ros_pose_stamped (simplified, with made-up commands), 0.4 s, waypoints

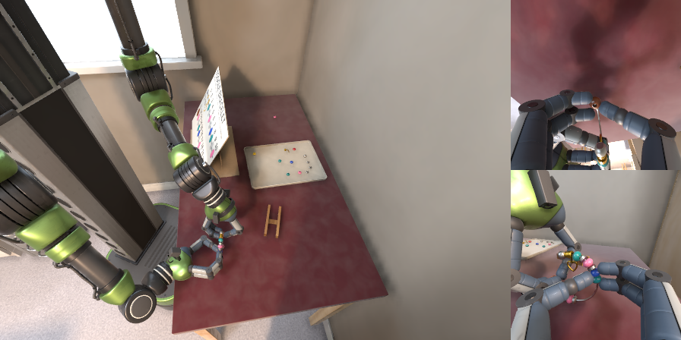R 465 -97 64, 80 60 1, 59 -79 16, 5, tips 0 -12 129, 12 11 130, -12 11 130. L 439 -42 35, 9 -25 -97, 99 13 6, 6, tips 0 13 129, 12 -13 132, -12 -8 130. Base. Camera 625 -303 732, -20 61 -77, 94 35 2
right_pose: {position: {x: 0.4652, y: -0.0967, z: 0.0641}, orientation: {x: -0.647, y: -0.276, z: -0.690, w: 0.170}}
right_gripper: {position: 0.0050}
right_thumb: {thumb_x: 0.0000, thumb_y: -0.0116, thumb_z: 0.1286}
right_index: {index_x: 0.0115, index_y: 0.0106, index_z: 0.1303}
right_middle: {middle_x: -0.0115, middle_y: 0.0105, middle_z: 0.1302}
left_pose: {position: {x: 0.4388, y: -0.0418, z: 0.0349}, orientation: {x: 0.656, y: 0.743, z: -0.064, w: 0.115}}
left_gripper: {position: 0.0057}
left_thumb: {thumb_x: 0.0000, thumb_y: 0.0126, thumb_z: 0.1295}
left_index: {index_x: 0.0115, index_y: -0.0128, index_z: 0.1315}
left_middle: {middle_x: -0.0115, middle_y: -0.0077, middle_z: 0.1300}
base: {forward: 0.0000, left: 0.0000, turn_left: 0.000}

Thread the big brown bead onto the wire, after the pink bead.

right_pose: {position: {x: 0.4654, y: -0.0960, z: 0.0639}, orientation: {x: -0.648, y: -0.276, z: -0.690, w: 0.170}}
right_gripper: {position: 0.0000}
right_thumb: {thumb_x: 0.0000, thumb_y: -0.0081, thumb_z: 0.1269}
right_index: {index_x: 0.0115, index_y: 0.0057, index_z: 0.1269}
right_middle: {middle_x: -0.0115, middle_y: 0.0066, middle_z: 0.1280}
left_pose: {position: {x: 0.4387, y: -0.0418, z: 0.0359}, orientation: {x: 0.653, y: 0.745, z: -0.066, w: 0.116}}
left_gripper: {position: 0.0020}
left_thumb: {thumb_x: 0.0000, thumb_y: 0.0100, thumb_z: 0.1283}
left_index: {index_x: 0.0115, index_y: -0.0085, index_z: 0.1299}
left_middle: {middle_x: -0.0115, middle_y: -0.0072, middle_z: 0.1298}
base: {forward: -0.0001, left: -0.0002, turn_left: -0.001}
